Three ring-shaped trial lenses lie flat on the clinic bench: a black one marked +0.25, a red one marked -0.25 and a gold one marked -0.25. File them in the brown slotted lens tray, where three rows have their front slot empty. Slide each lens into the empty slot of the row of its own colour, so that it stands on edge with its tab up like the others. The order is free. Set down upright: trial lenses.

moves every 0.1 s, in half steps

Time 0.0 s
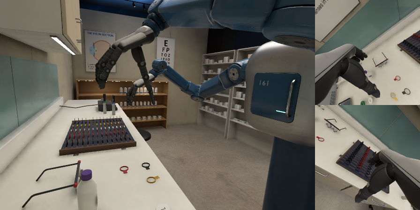C511 R476552519500600500406500466136t521485675i530648677m506649678r482650673l460647646e588540584 L472514396500600500594500535137t521516675i530351677m506351678r482350673l460353646e558477311

R504496500 L504498498
Ri499500500m500497500
Ri497500500m500473498r500485502l500497502
R504498498i494500500m501438479r501441491l502469509
Ri493500499m502425446r502417458l509424494
Rm503448440r503433425l510416454
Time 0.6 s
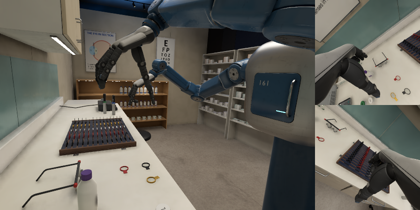C511 R476552519500600500406500466109t521484675i524647677m507582652r483585659l464605654e588540584 L472514396500600499594500535137t521516675i530351677m506351678r482350673l460353646e558477311

Rm502479459r502471437l506449436
Rm501496485l501487453
Rm500499491r501500493l500501482
Ri500501500r500501497l501501493
R505500489500502500500t500503501i500498500l501501495 L509496491
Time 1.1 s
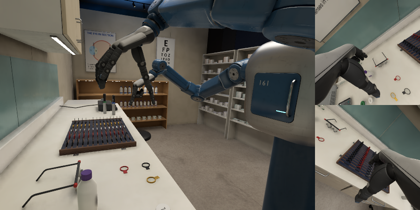C511 R476552519500600500406500466097t521484675i522643678m509562607r486557595l469554588e588540584 L472514396500600499594500535137t521516675i530351677m506351678r482350673l460353646e558477311

R507504475500506500500t500507501i500494500 L516496482
R513508454500512500500t500510501i500492500 L526498465
R517514434500518502500t500510501i500491500 L535498450
R519520416500522502500t500510500i500491500 L542498441
R522524403500524500500t500510500i500490500 L546498437e532506444
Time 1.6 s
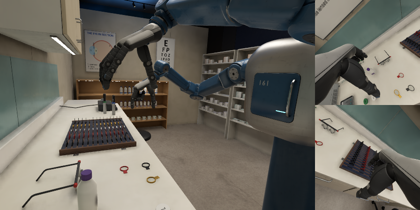C511 R479556505500600500402500479077t522498677i522631678m509562606r486557594l470555585e584536584 L479513386500600499594501535137t521516675i530351677m506351678r482350673l460353646e563479300

R521524409500524500500t500510500i500490500 L542500443e531504450
R516516440500516500500t500510500i500490500 L530500461
R511508467498508500500t499511500i499490500 L518498480
R508504477498506500500t499510500i499489494 L513498489
R507504475498506500500t500509499i500489488 L513498487
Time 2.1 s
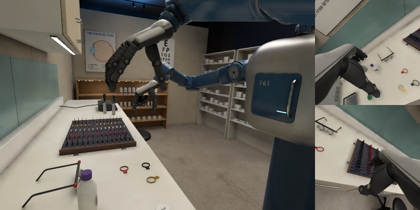C511 R482561491500600501400501493054t521513677i521615678m509562606r486557594l470555585e574520585 L486514377500600500594500535137t521516675i530351677m506351678r482350673l460353646e569480291

R509504471498506500500t500509494i501490483 L514498480
R509504473498506502500t501510486i502492485 L516498478
R509502475500506502500t501508483i502492491 L516498480
R510506477500506500500t500503491i502491497 L514498484
R509508473498508500500t501503492i501494500 L514498482
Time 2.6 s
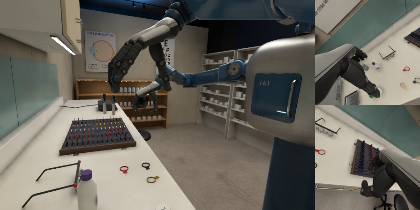C511 R484563483500600500400500500029t522529660i524596657m509562606r486557594l470555585e567518583 L489514372500600500594500535137t521516675i530351677m506351678r482350673l460353646e573480287

R512512459500512500500t501506495i500495500 L521500474
R514514442500516500500t502509496i500496500 L528500463
R517516432502516500500t501510498 L532498456e529504467
R518520426502518498500t500501500i500499499 L535498452e532504464
R521522417502522498500t500501498i501495498m500500498r500500498l501501499 L539498448e540508458
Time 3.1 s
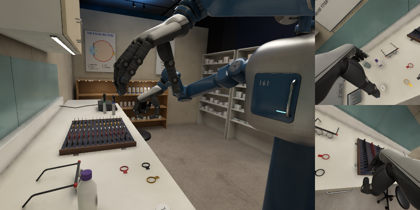C511 R487567468500600499401500515016t524539655i524591657m509561605r486557594l470555585e554543566 L496514363500600499594500535137t521516675i530351677m506351678r482350673l460353646e580482278

R523524411502524500500t500498500i500499500m500501500r500499500l501500500 L541500445e544506457
R520520421502520500500t501503500e436542408 L535500454e537506466
R514514442502514500500t501503500i500499500r500500501e439478452 L527498467
R512510457502512500500t501508498i501493497m500500497r500501497l500501497e439442476 L522498476
R510510461500510498500t500503500i500501500m500500501r500501500l500501500e441434478 L520498478
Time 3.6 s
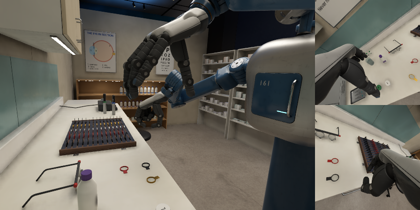C511 R491572451499600500405499531014t524541654i525589656m509562605r486557594l470555584e538548547 L503514352500600500594500535137t521516675i530351677m506351678r482350673l460353646e590483269

R512510459500510498500r500500501l500500501e441430476 L521500474
R512508457500510498500i499504501e443434470 L521500472
R511508453498510498500e446438461 L523500469
R513510452498512496500e447440455 L523500469
R513510452500512498500e448444447 L523500471
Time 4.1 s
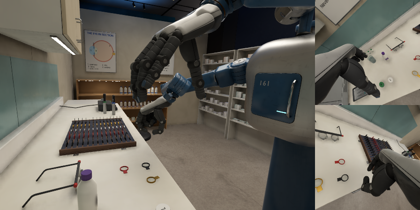C511 R493577439499600500410499543012t524543655i525591656m509562606r486557594l469555585e523530538 L509515344500600500594500535137t521516675i530351677m506351678r482350673l460353646e598484263

R513508454500512498500e452446443 L523498471
R515510448500514498500e453454433 L525498469
R517516432500518498500e446448407 L532500458
R521522413500522498500e443446379 L541502445
R524528401502526498500e447452361 L546502437
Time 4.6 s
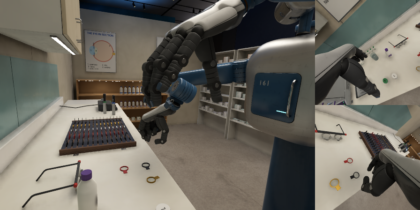C511 R497582422499600499418500557012t524543655i525591656m509562606r486557594l469555585e509516515 L517515334500600499594500535137t521516675i530351677m506351678r482350673l460353646e610486256

R527534395502530498500e458468350 L551502432
R524544407502532498500e473484360 L549502434
R519552432500530498500e485484391 L542500443
R512552461498524498500e492482424 L534500458
R506542485500518498500e497486450 L524500475
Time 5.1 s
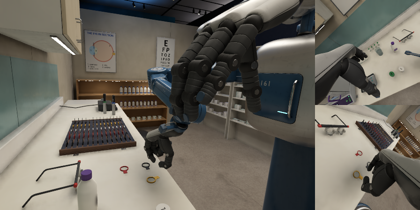C511 R502595400499600501437499578012t524543655i525591656m509562606r486557594l469555585e502510483 L528517317500600500594500535137t521516675i530351677m506351678r482350673l460353646e630489248

R502528498500512500500e497484474 L513498489
R502514500e498486484 L508498495
R502506502e499490490
R502500502498500498500e500492496
Re500498500 L502496502
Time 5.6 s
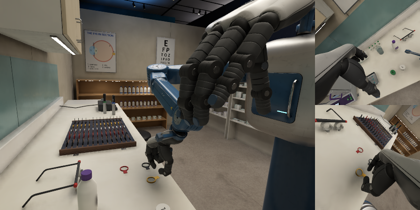C511 R502600400500600500442500581012t524543655i525591656m509562606r486557594l469555585e502506478 L530517315500600500594500535137t521516675i530351677m506351678r482350673l460353646e633489247

R500496502500500500500
hold
hold
hold
hold
R503496506 L503496506
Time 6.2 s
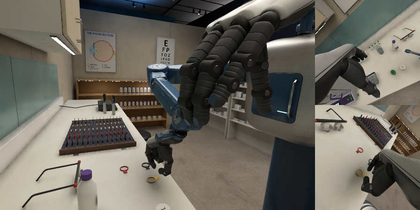C511 R502599399500600500442500581012t524543655i525591656m509562606r486557594l469555585e502506478 L530517315501600500594500535137t521516675i530351677m506351678r482350673l460353646e633489247

L503496508
hold
hold
hold
R501510508e499490494
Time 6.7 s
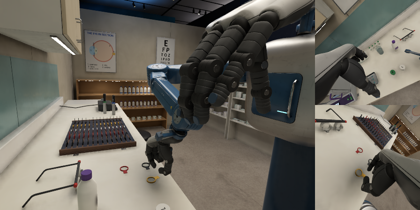C511 R502599400500600500442500581012t524543655i525591656m509562606r486557594l469555585e502506478 L530517315500600500594500535137t521516675i530351677m506351678r482350673l460353646e633489247

R499522514e499480490
R499528514e499490494
R499526514
R499526512500502500500
R499526508
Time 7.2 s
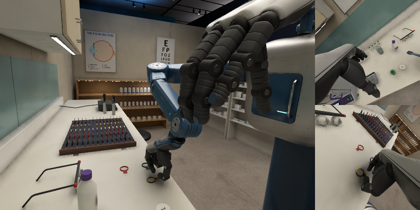C511 R501607403500600500443499582012t524543655i525591656m509562606r486557594l469555585e502505478 L530517315500600500594500535137t521516675i530351677m506351678r482350673l460353646e633489247

R500522504
R502514504
R502506504
R502506502
Ri500500502
hold
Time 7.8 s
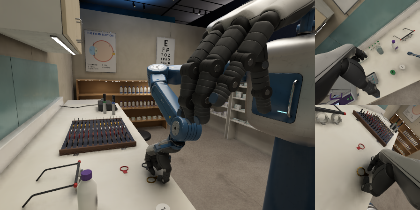C511 R501610403499600501443499582012t524543654i525590655m509562606r486557594l469555585e502507478 L531517315500600500594500535137t521516675i530351677m506351678r482350673l460353646e633489247

hold
R502504502t500504500i500499501
Rt500505500i500497501
R502502502
Rt500503500i500497501
Ri500497501
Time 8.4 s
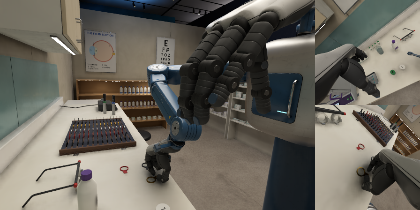C511 R501609403499600501443499582006t524548654i525588655m509562606r486557594l469555585e502507478 L530517315501600500594500535137t521516675i530351677m506351678r482350673l460353646e633489247

Rt500502500i500497501
Rt500503500i500497501
Ri500497501
Rt500503500i500497501
Rt500503500i500497501
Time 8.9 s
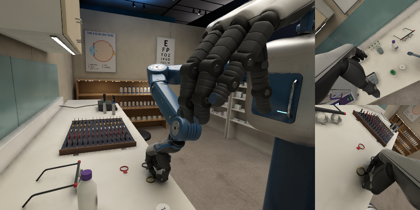C511 R501609403499600501443499582000t524551654i526584655m509562606r486557594l469555585e502507478 L531517315500600500594500535137t521516675i530351677m506351678r482350673l460353646e633489247

Rt500498500i500497501
Rt500500499i500499500m500500499r500500499
Rt500502498i500498499m500500496r500500496l501501497
R502502502m500499495l501501496
Rt500503499m500500495r500500496
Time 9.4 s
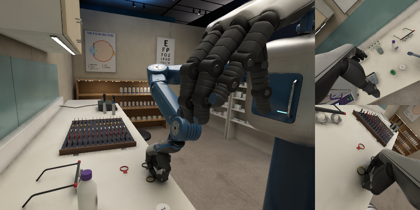C511 R501610403499600500443499582000t525551654i526582655m509562602r486557591l470556582e502507478 L530517315500600500594500535137t521516675i530351677m506351678r482350673l460353646e633489247

Rm500500495r500500496l501501496
Rm500500496r500500496
Rm500500496r500501496l500501497
Rm500500496r500501496l500501497
R502494502m500501496l500501497
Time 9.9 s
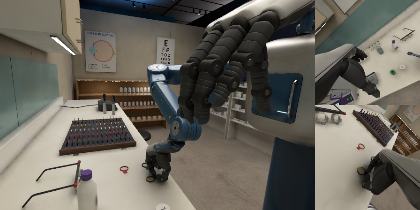C511 R501610403499600500443499582000t525552654i526582655m509562595r486558585l469558577e502507478 L531517315500600500594500535137t521516675i530351677m506351678r482350673l460353646e633489247

R502486502500498500500r500502498
R500472504500492500500t500501500m500501500l501500500
R499456506500488498500r499501500
R492446519502482496500m500500502r499500501l500499501 L502496504
R480446540507472493500l500499501e499446546
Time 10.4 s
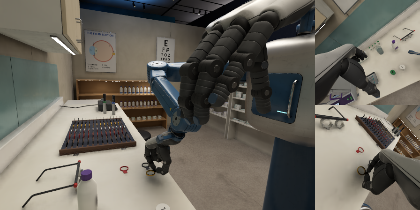C511 R500601405501600501435499576000t525552654i526582656m509563593r486559583l470558576e502501482 L530517315500600500594500535137t521516675i530351677m506351678r482350673l460353646e633489247

R470452563513464489500m500500502r500500501l500499501e503440566
R462458580517458486500i500499500r500500501l501500501e508444580
R459464589519456486500r500500501l501500501e513446585
R459468593521456488500m500500501r500500501e518454577
R461466591523454490500e522456574
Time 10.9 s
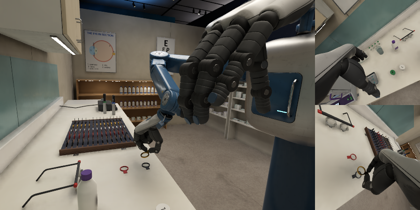C511 R491590427510598520411500545000t525552654i526582656m509563595r486559585l469557577e504486504 L530517315500600500594500535137t521516675i530351677m506351678r482350673l460353646e633489247

R461464589523454494500i501498499e524460574
R461464589524454496500m500500501e528458572
R463468590526454497500i500498499e530464571
R465470590526456499500
R467470588524456501500e540508592
